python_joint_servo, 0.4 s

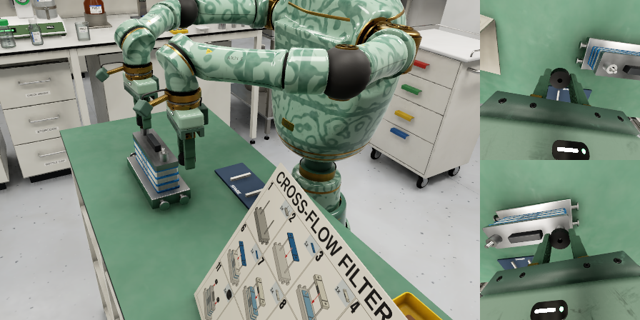R joints 99 11 -97 62 -116 103 14, 570 -67 145, 0 1 -100, 7 -100 -1, 34. L joints 101 31 -95 76 130 -109 74, 558 193 168, 0 2 -100, -12 -99 -2, 34. Torso joints 373. Base. Camera 818 851 591, -44 -74 -52, -87 49 3
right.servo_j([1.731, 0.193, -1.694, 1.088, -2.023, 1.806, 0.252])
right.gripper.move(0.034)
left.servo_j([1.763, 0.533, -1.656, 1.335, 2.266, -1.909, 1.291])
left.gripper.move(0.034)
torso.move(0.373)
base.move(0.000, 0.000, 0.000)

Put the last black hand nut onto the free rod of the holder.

right.servo_j([1.671, 0.196, -1.585, 1.084, -2.154, 1.891, 1.200])
right.gripper.move(0.024)
left.servo_j([1.890, 0.522, -1.819, 1.378, 2.349, -1.804, 2.044])
left.gripper.move(0.024)
torso.move(0.372)
